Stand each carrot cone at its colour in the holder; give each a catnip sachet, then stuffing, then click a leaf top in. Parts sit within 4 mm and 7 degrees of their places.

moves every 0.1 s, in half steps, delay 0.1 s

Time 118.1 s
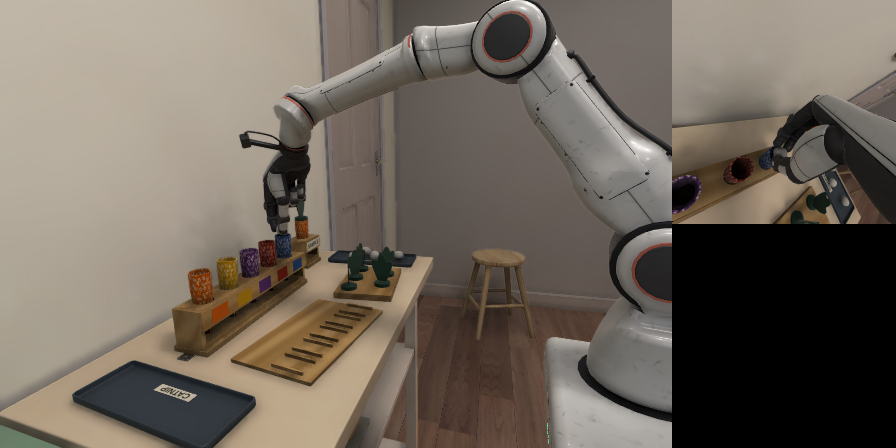C511 R459547486499600499461500592016t521547676i534583678m509586677r486559586l469557578e562468400

Rt500481500i500517500m500518500r500499507l500499506
Ri500514500r500499504l500499504
hold
Ri500504500
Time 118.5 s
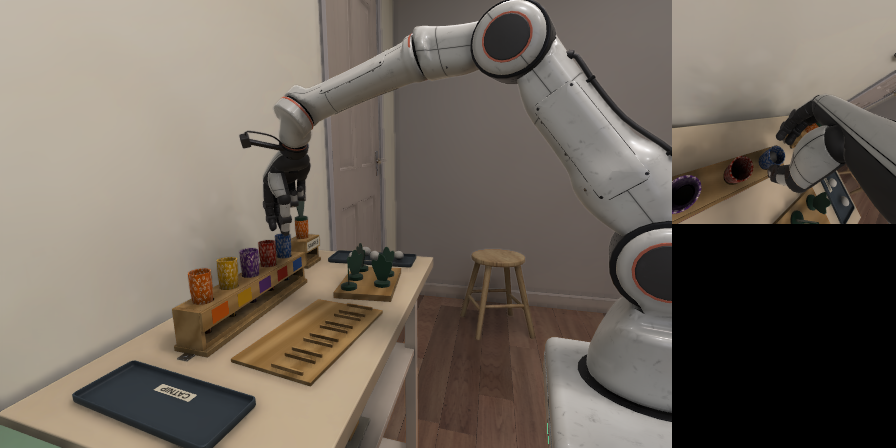C511 R459547486499600499461500592055t521528677i534604678m509606678r486557593l469556584e562468400

hold
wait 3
R503496500
R503492500
R501488498
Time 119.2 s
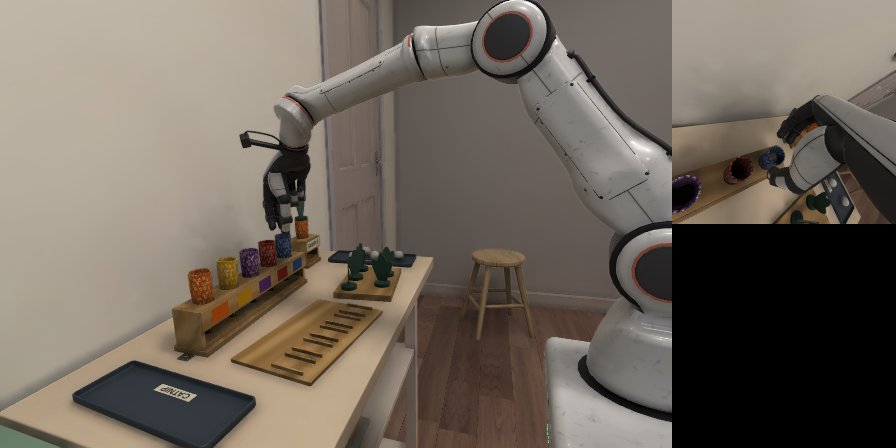C511 R459546486499600499461500592058t521527676i534606678m509606678r486557593l470556585e562467400

R506488505
R514488514
R531500532498500499500
R549518551496498499500
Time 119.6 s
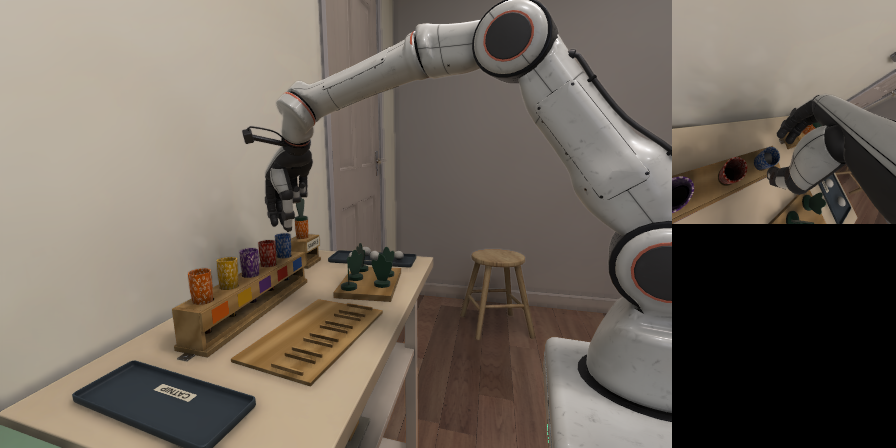C511 R462544490500600499461501592058t521527676i534606678m509606678r486557593l470556585e564467401

R560534566494500498500
R567538570496500499500
R565536569496500499500
R567536570496500499500
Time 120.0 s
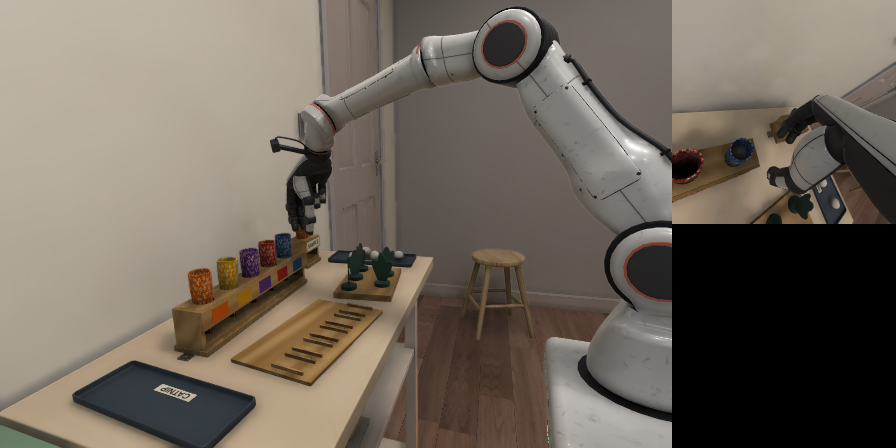C511 R475552504501600495460505592058t521527676i534606678m509606678r486557593l470556585e566469408

R567538573497500498500
R565538572497500498500
R568538572497500498500
R567538570496502499500
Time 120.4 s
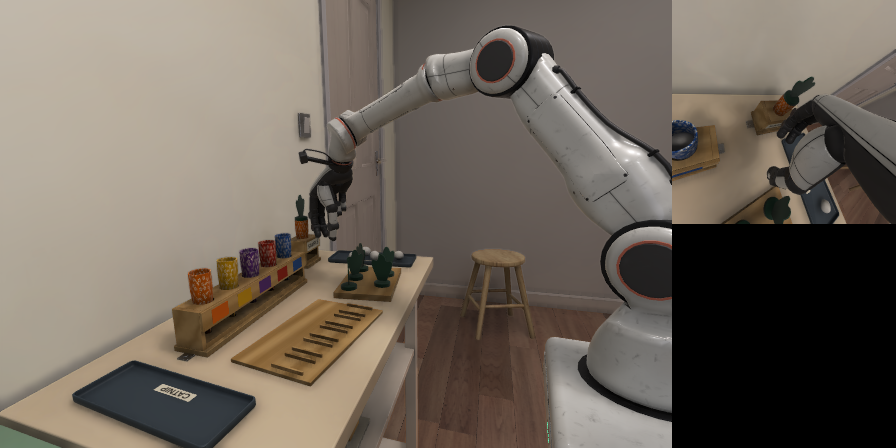C511 R490561520503600491460509591058t521527676i534606678m509606678r486557593l470556585e568473417

R560534566
R557532560498500499500
R545524546498500499500
R532516533
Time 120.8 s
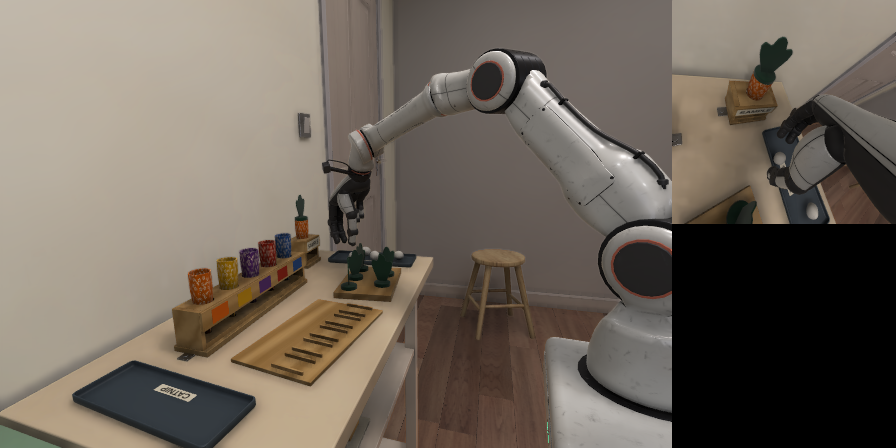C511 R502568533504599488460512591058t521527676i534606678m509606678r486557593l470556585e570478426

R519508518501500498500
R508500506
hold
hold
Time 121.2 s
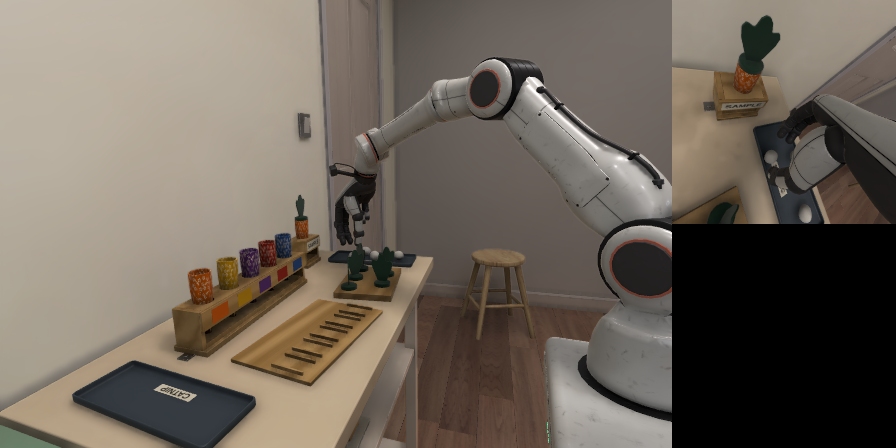C511 R504570536504599488460512591058t521527676i534606678m509606678r486557593l470556585e571480428

hold
hold
R501522496t500503500i500497500m500498500
R502544494t500509500i500491500m500492500
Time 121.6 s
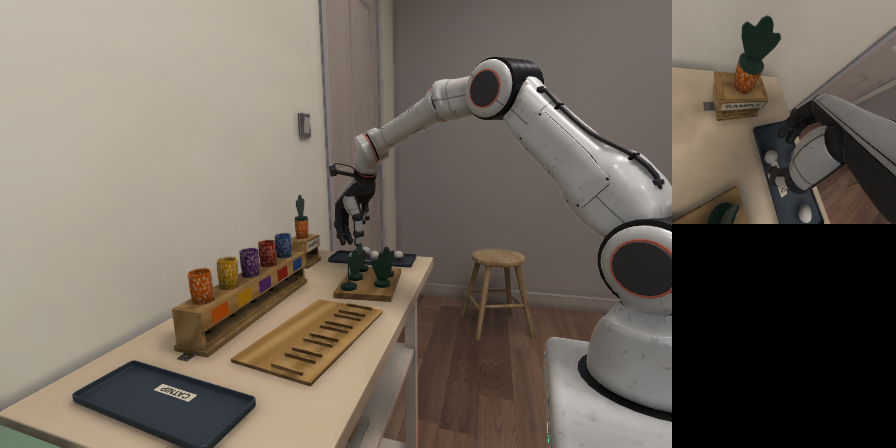C511 R504571536504599489460512591057t521527676i534605678m509606678r486557593l470556585e570480428

R502548494t500512500i500488500m500488500
R502532497t500511500i500487500m500488500
R502516497t500510500i500487500m500488500
R501506498t500509500i500494500m500495500
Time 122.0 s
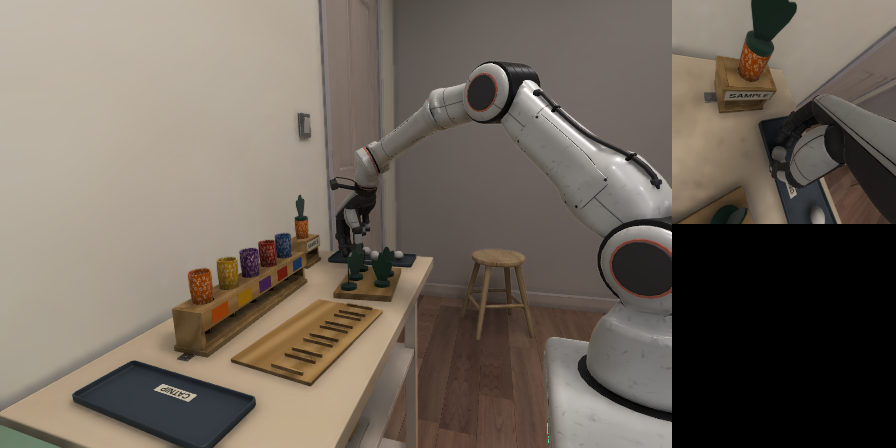C511 R504580535504599488460512591028t522541677i534590678m509591678r486557593l470556585e570481429

Rt500503500i500495500m500495500
Rt500503500m500497500
Rt500501499i500497499m500498499
R500494497t500504499i500497499m499498499r500500497l501500497
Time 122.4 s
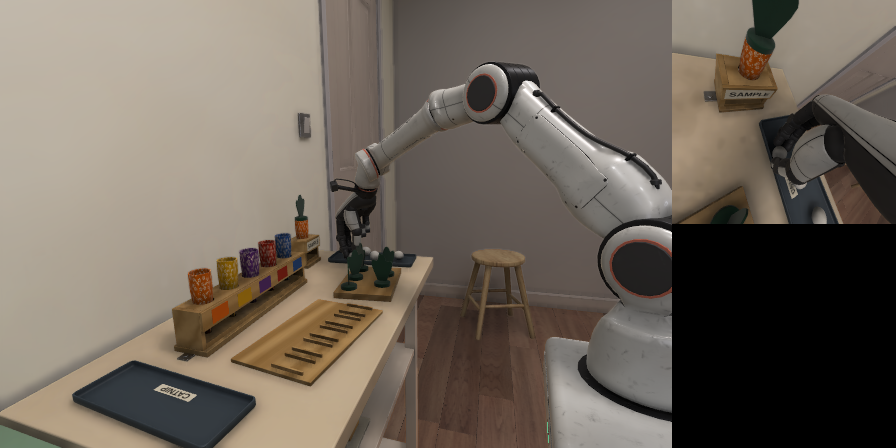C511 R504580535504599489460512591019t522545677i534585678m509586678r486557593l470556585e570481429

R500480497i500497499r500500496
R498460496r500500496l501500496
R491434488502496501500m500499500r500501496l500501497
R479416475502492501500l500501497
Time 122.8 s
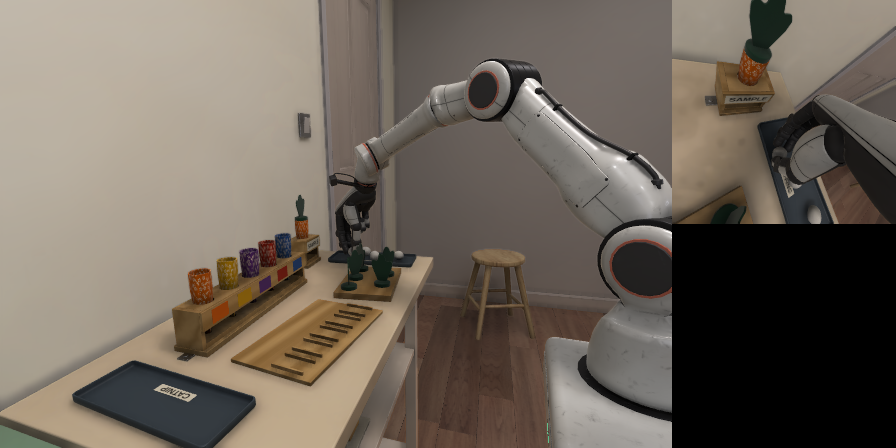C511 R503572534504599489459512591016t521547676i534583678m508586677r486557589l470556580e571479427

R463418453502488501500r499501498
R453436437502486501500
R446448427502484501500r500501499
R444450423503484502500
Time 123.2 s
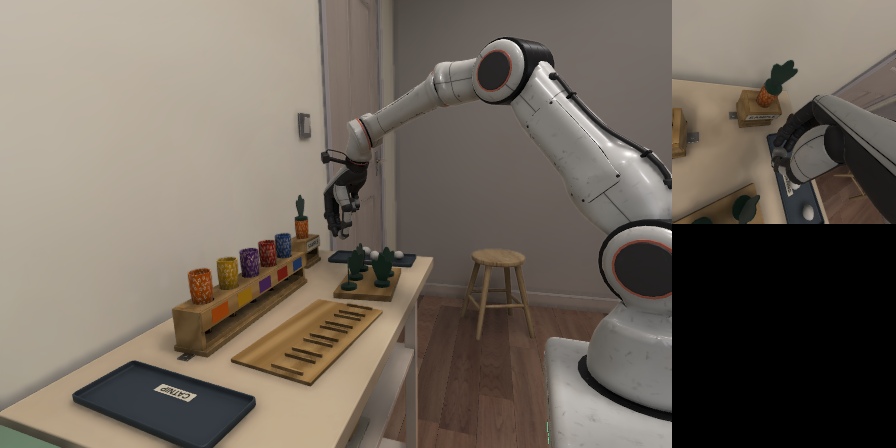C511 R493557522504600492450509586016t521547676i534583678m509585677r486558587l470557578e571472418

R444456423502484504500
R444458423500482503500
R442462421500482503500
R439466419502482504500
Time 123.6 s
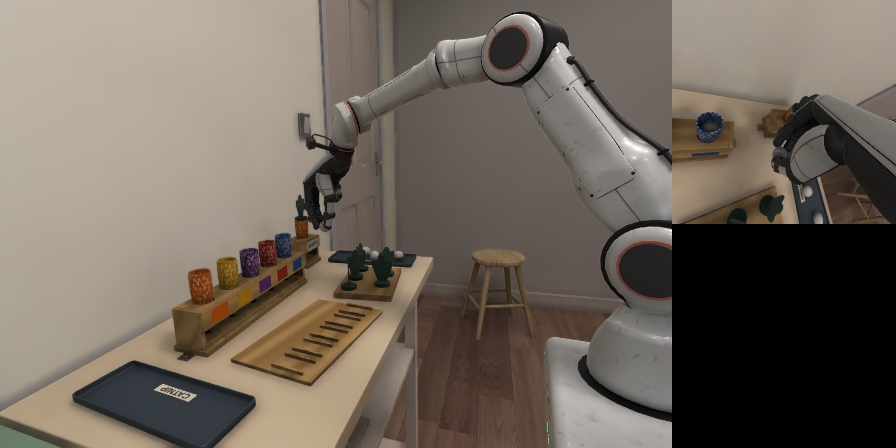C511 R481549506503600494439506579016t521547676i534583678m509585677r486559586l470557578e571467409

R441472420502484504500
R440474417502482504500
R441478420503482502500
R440482417502482501500
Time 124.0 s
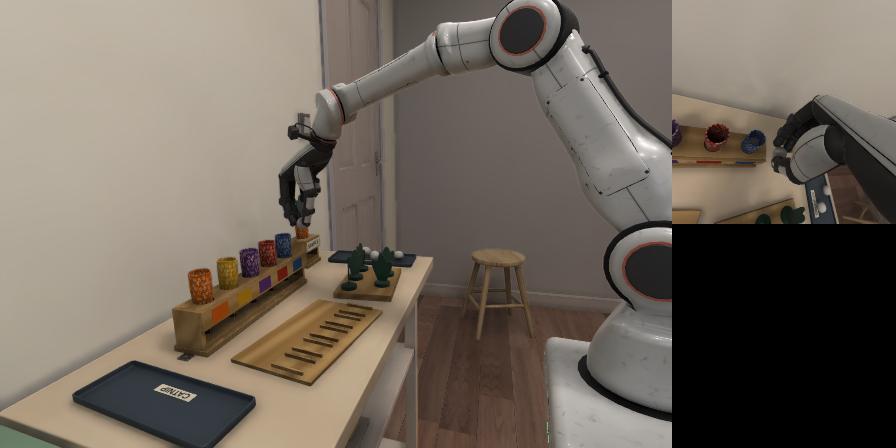C511 R467543489501600498429503571016t521547676i534583678m509585677r486559586l470557578e570464402

R441488420500482503500
R443492424502484504500
R454500436502486504500
R466508453500490503500
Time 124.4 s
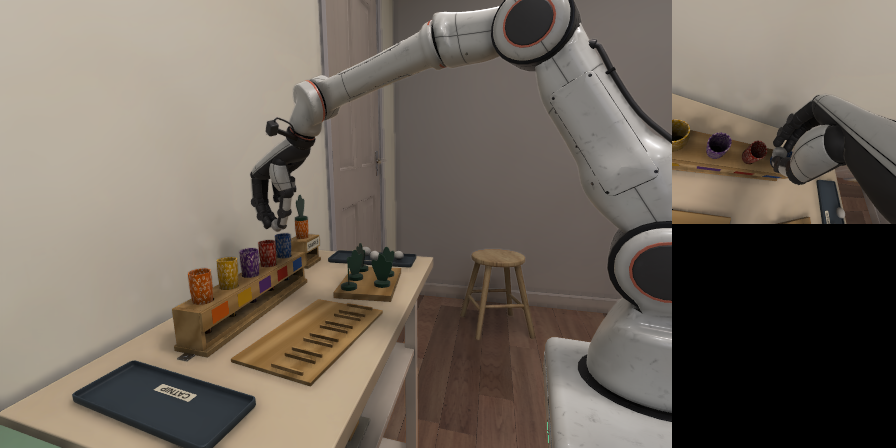C511 R455542473500600500421500562016t521547676i534583678m509585677r486559586l470557578e568463397

R483518476499494502500
R495524491
R501518498
R503506500
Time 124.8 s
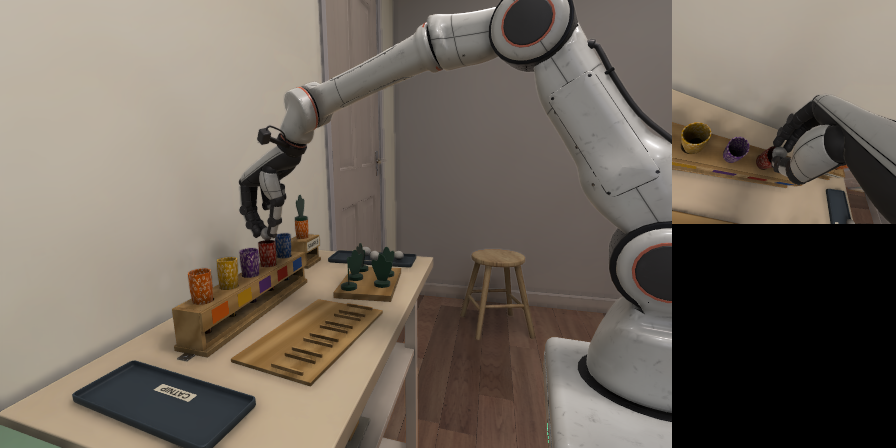C511 R453546469500600500420500560016t521547676i534583678m509585677r486559586l470557578e567464397

hold
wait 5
R502498501
hold
R503498500
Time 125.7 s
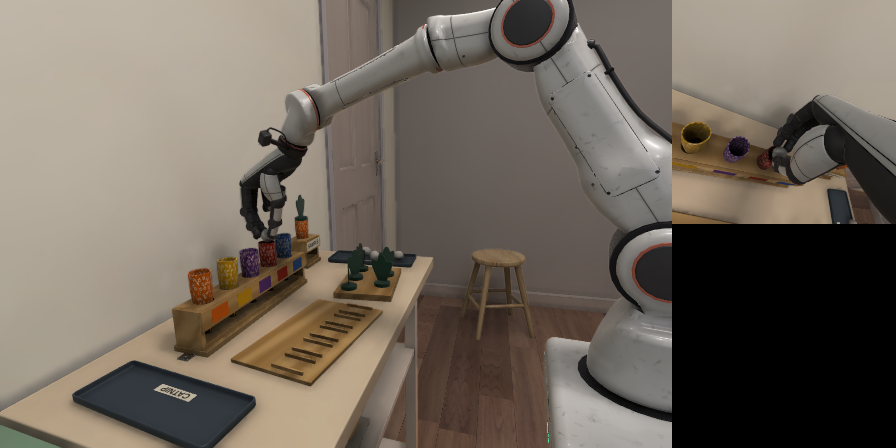C511 R453546469500600499420500560016t521547676i534583678m509585677r486559586l470557578e567464397

hold
Rt501500500i499501500m500501500
Rt500492501i500510501m500509501r500499503l500500502
Rt500483501i500517501m500518501r500498506l501498504
Rt500481500i500521500m500519500r500499507l501498504
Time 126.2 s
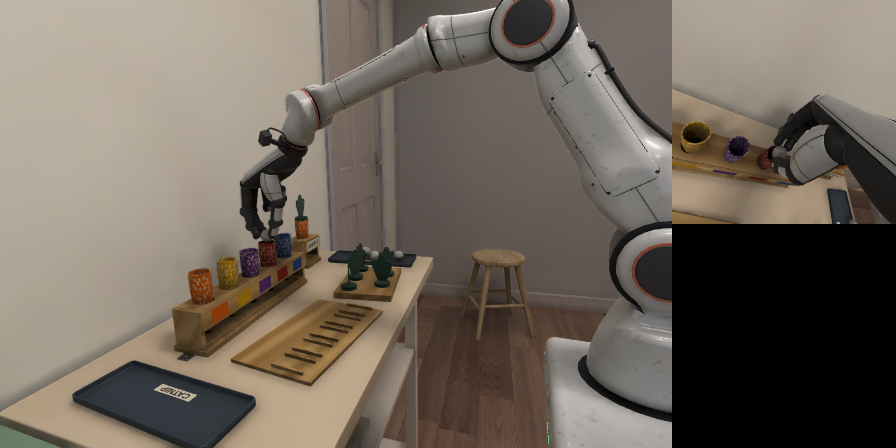C511 R453546469500600499420500560033t521539677i534593678m509595678r486558589l470556580e567464397

Rr500500503l501499503
Rr500500502l500500502
hold
Rl500501501
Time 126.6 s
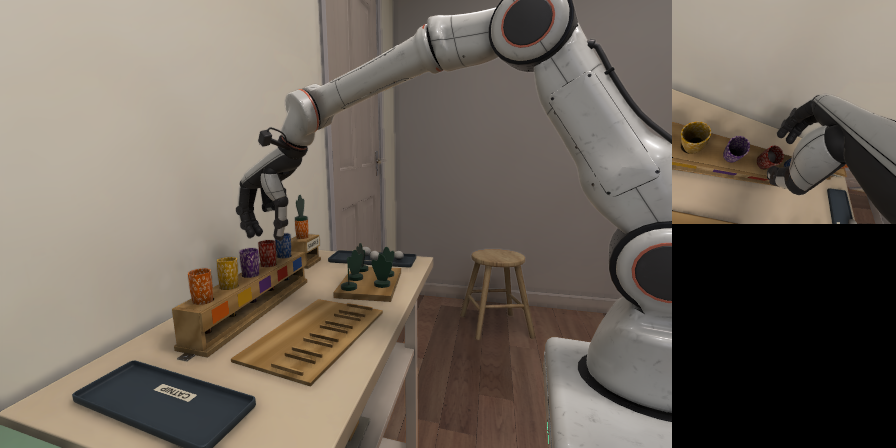C511 R453546469500600499420500560059t522527676i534607678m509607678r486557594l470555584e567464397

hold
hold
R503494500
R503490500
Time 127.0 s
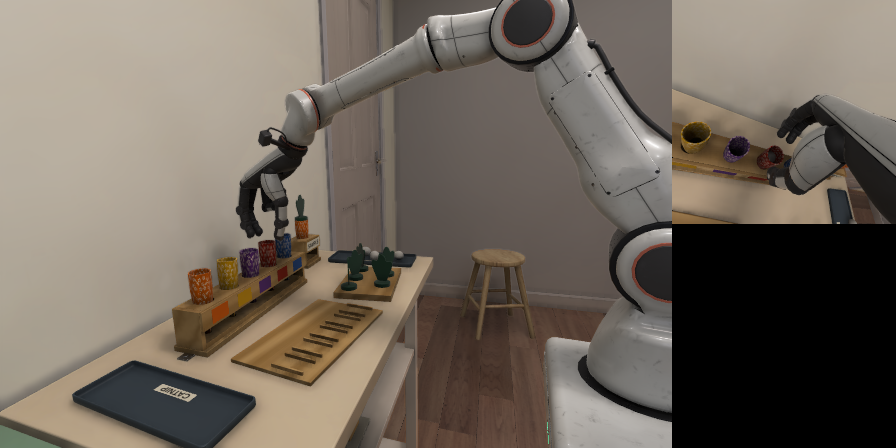C511 R453546469500600499420500560059t522526676i534607678m509607678r486557594l470556584e567464397

R506484505
R513480516502498501500
R530482534504496501500
R549494554504494501500
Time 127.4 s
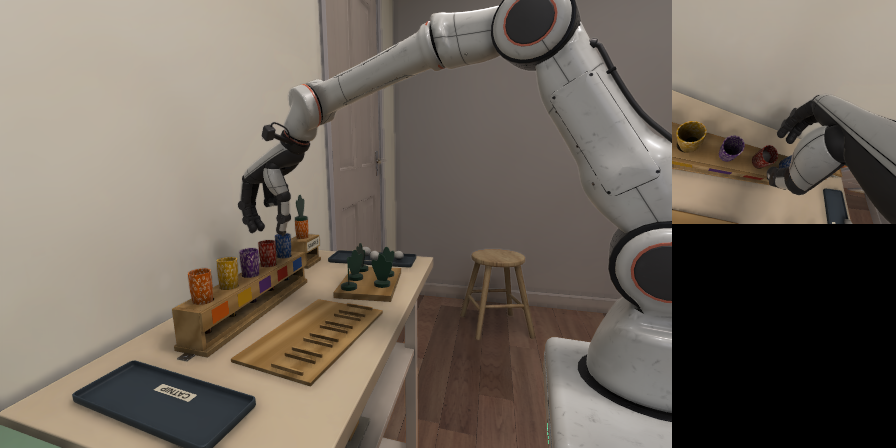C511 R456543473499600501419499558059t522526676i534607678m509607678r486557594l470556584e569463397

R562504570504494501500
R566510578507492501500
R565512576507492501500
R567516576507492501500
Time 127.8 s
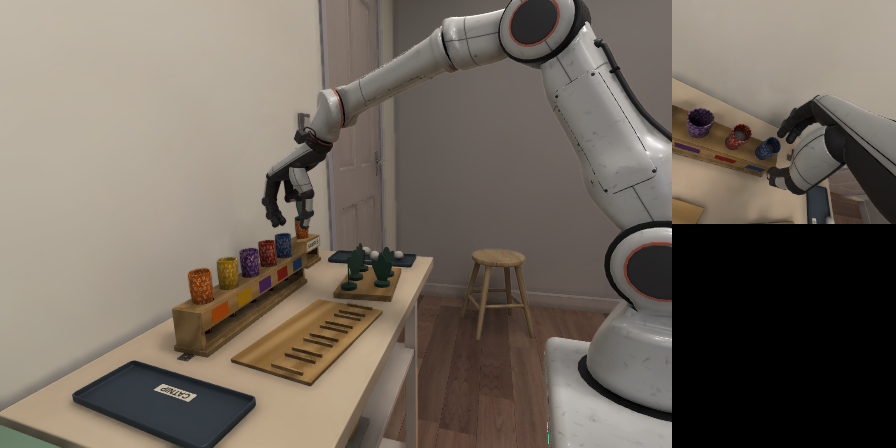C511 R469545490499600506416496553059t522526676i534607678m509607678r486557594l470556584e574463401

R566520575507492501500
R564522574508494499500
R565524576508494499500
R565526576507492501500
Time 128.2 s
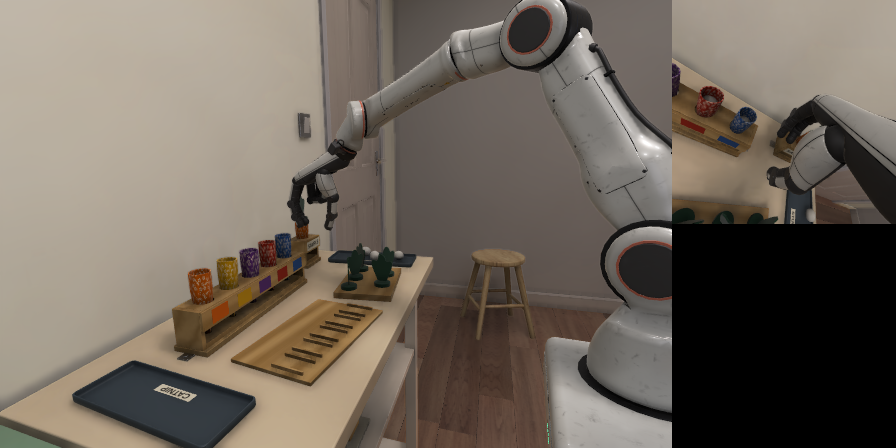C511 R483550507498599511413493548059t522526676i534607678m509607678r486557594l470556584e576464407

R564528574507492501500
R563530572508494499500
R564534571508494499500
R561536571507492501500
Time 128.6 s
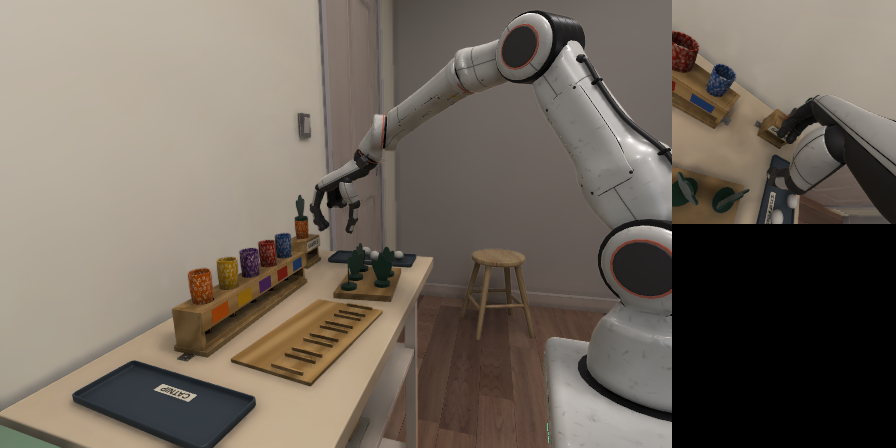C511 R496557523498599516410491543059t522526676i534607678m509607678r486557594l470556584e579468416

R561536571507492501500
R561540571507494501500
R559538564507494501500
R552536557507494501500
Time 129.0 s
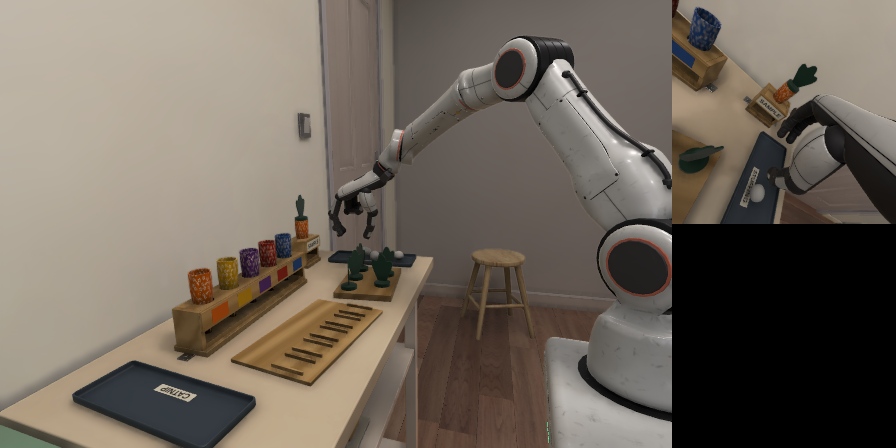C511 R509566539496598520408489537059t522526676i534607678m509607678r486557594l470556584e581475427

R539526544507496501500
R528520529
R516510518503500500500
R508504506
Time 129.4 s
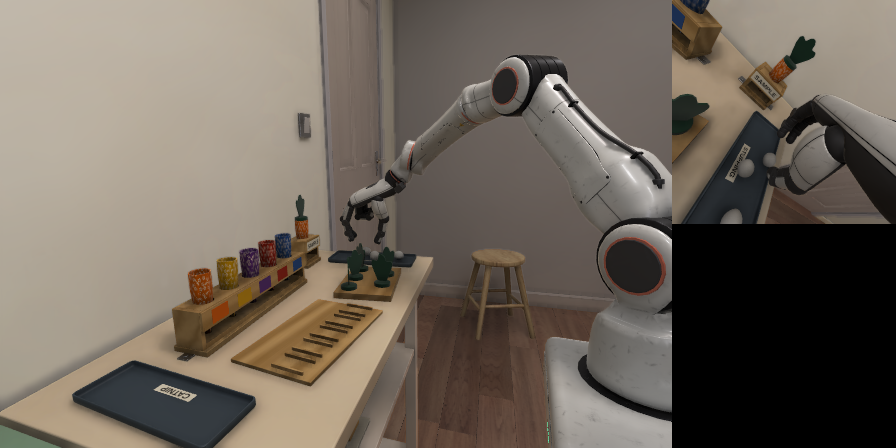C511 R516571547496597523407487535059t522526676i534607678m509607678r486557594l470556584e583479432

hold
hold
hold
hold
R499496494
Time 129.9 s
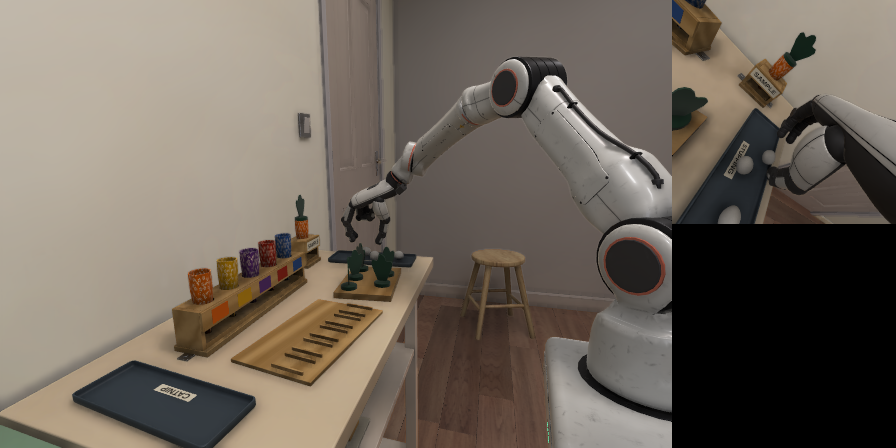C511 R516571547496597524407487535059t522526676i534607678m509607678r486557594l470556584e583479432

hold
hold
hold
R500520500t500505500i500495500m500495500
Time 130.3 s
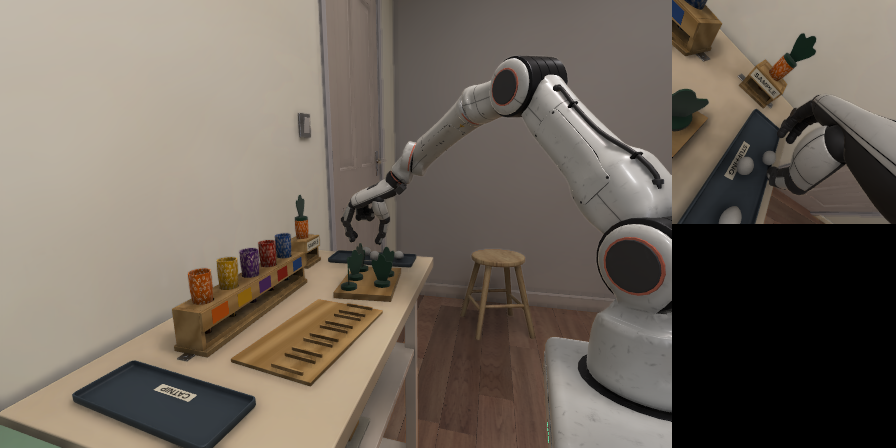C511 R516571547496597524407487535059t522526676i534607678m509607678r486557594l470556584e583479432

R500542503500498500500t500511500i500489500m500489500
R500546503t500511500i500488500m500489500
R500530503t500510500i500488500m500488500
R501516498t500509500i500488500m500488500
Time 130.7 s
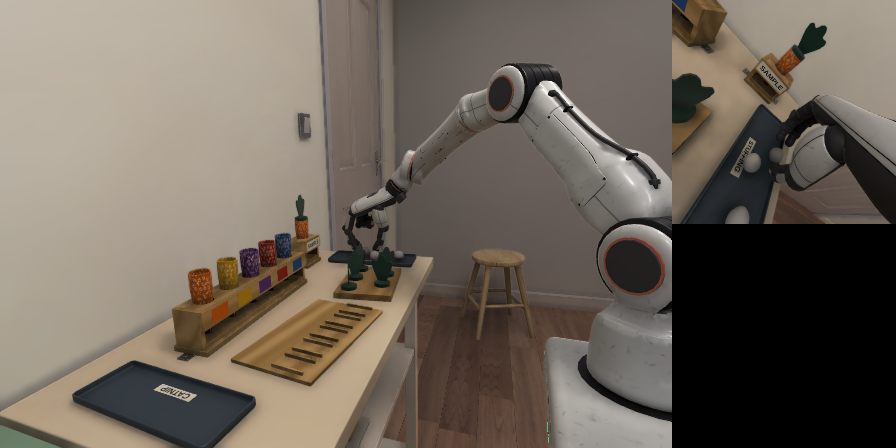C511 R515578548496597523407488534038t522537676i534595678m509596678r486557594l470556584e582482435

R501506498t500509500i500495500m500495500
Rt499502500i500495500m500495500
Rt499503500i500498500
Rt500501500i500499500m500499500
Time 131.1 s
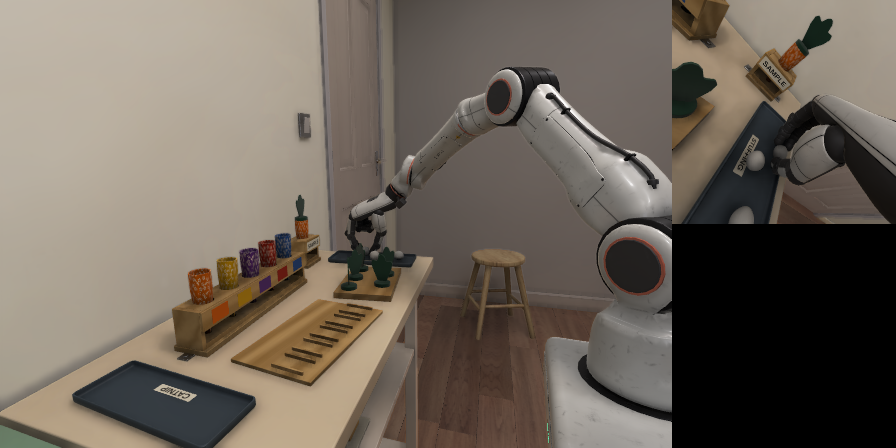C511 R515580548496597523407488534022t522544677i534587678m509587678r486557594l470556584e582482435

R501494496t500504499i500498499m500499499r499501497l500500498
R501478493t500504499m500498499r500500496l500500496
R498462483r500500496
R488452457498498499500r500500496l501501497
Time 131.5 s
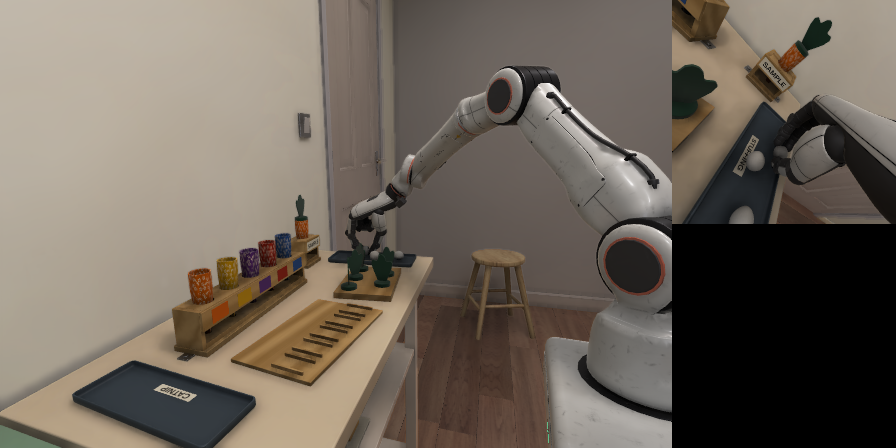C511 R515577547496597524407487534018t521546676i534585677m509586678r486557591l469556581e582480433

R476454430496496499500l501501498
R467452413494494498500r500501497l500501498
R463454407494494498500
R458456405494492498500
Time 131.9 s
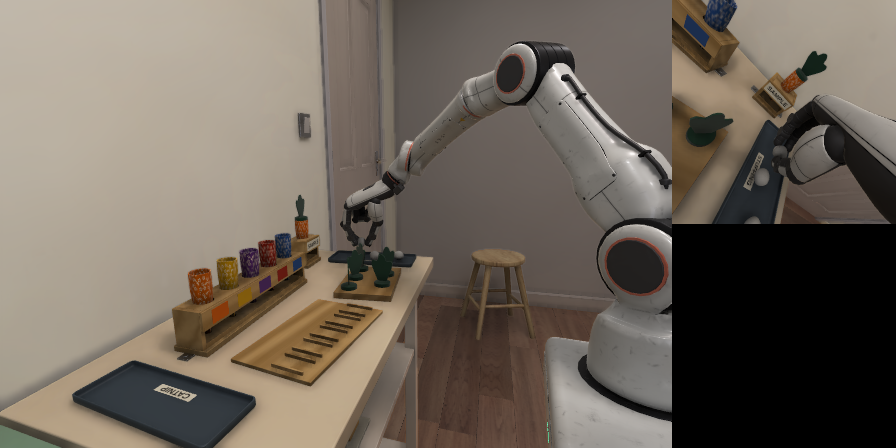C511 R510568533496598521406489532017t521547676i534585677m509586677r486558587l469557578e582471422

R456458404491492498500
R454458407491494498500
R449460409491494498500
R445462408492492497500
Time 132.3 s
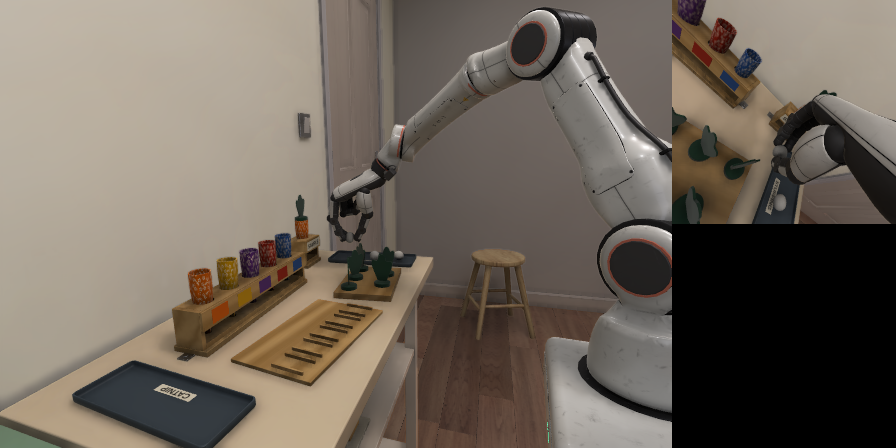C511 R500559512496599517404491528017t521547676i534585677m509586677r486558586l469557578e582464410

R445466411492492497500
R440466412491492498500
R439466416491494498500
R436470416493494499500
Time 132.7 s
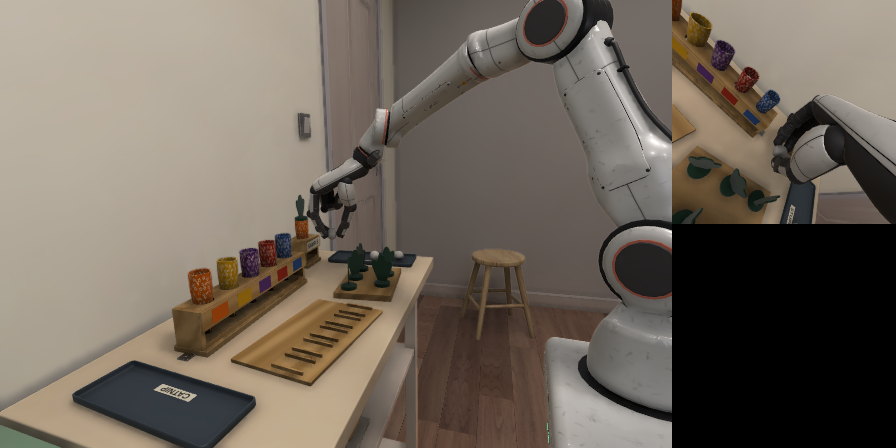C511 R487552493497599511403495523017t521547676i534584677m509586677r486558586l469557578e581461402

R434472420493494499500
R429474419493492499500
R428474420493492499500
R427478422493494499500
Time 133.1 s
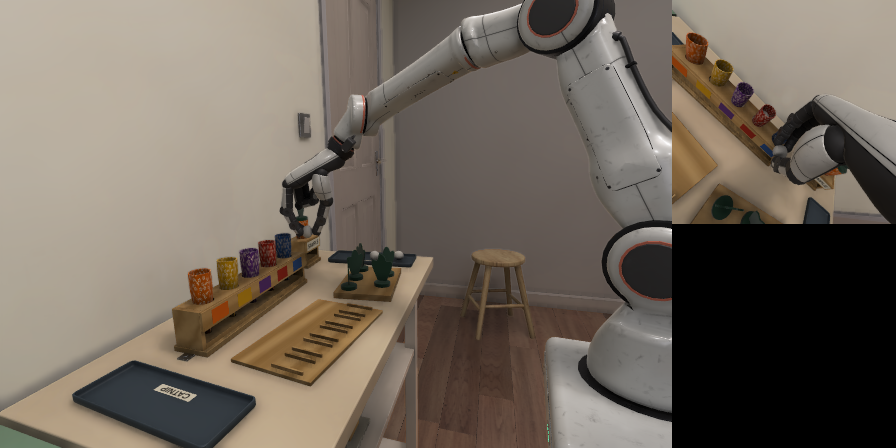C511 R472546475498600507402497518017t521547676i534584677m509586677r486558586l469557578e577460397

R424480425493494499500
R423482429493494499500
R425484433494494501500
R437492445496496502500
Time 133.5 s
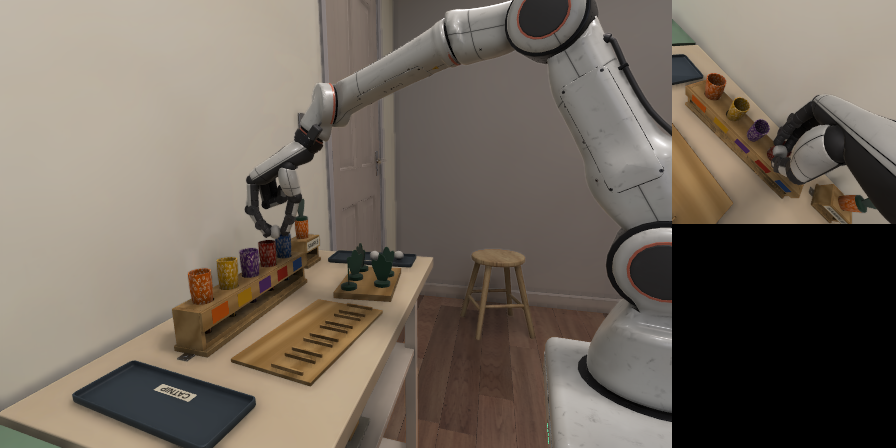C511 R456543459500600502401499514017t521547676i534584677m509586677r486558586l469557578e570463397

R452500457496496502500
R473514476
R491524493
R501520498499500502500
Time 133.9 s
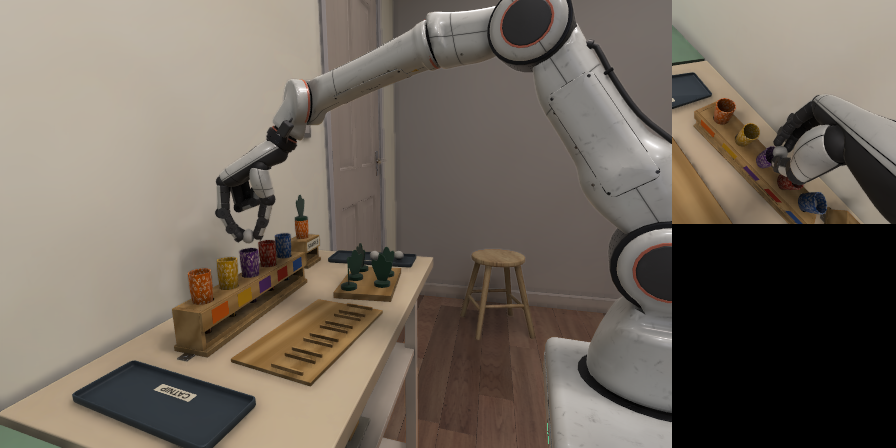C511 R446544451500600500401500511017t521547676i534584677m509586677r486558586l469557578e566464397

R503506500
hold
hold
hold
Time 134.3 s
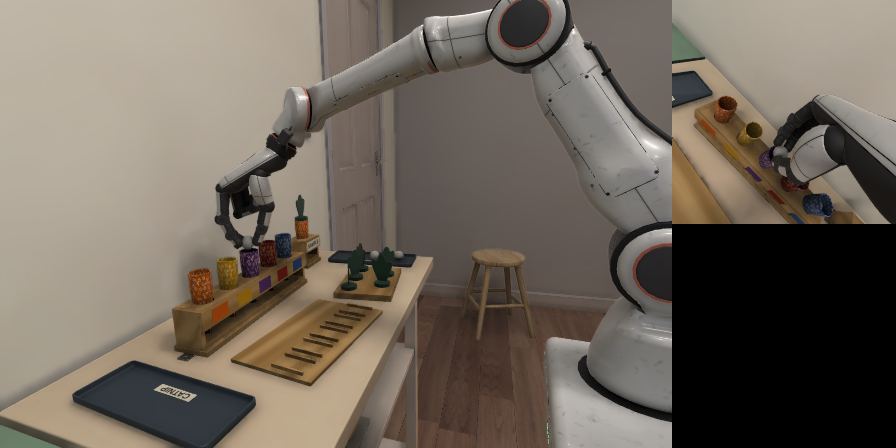C511 R446546451499600499401499511017t521547676i534584677m509586677r486558586l469557578e566464397

hold
R502498501
R503498502
hold
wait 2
